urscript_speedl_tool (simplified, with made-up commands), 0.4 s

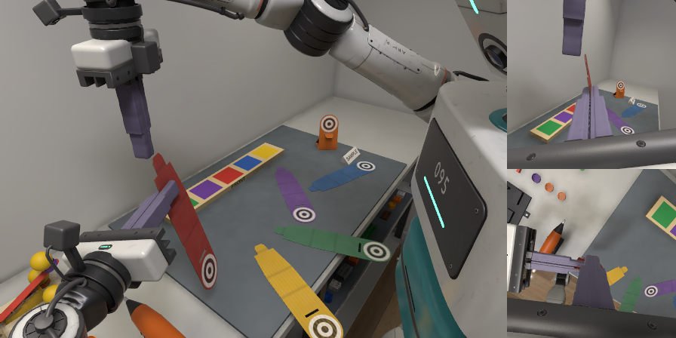R -174 242 443, 1 100 0, 23 0 97, 0. L -141 311 426, 23 -1 97, 94 -27 -22, 0. Base. Camera 1412, 0 53 84, 100 1 0

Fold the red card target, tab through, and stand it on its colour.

right: speedl(in_tool([-0.060, 0.001, 0.016, 0.00, 0.00, 0.00]), a=5)
right: rq_move(254)
left: speedl(in_tool([0.000, 0.000, 0.000, 0.00, 0.00, 0.00]), a=5)
left: rq_move(254)
set_base([0.000, 0.000, 0.000])
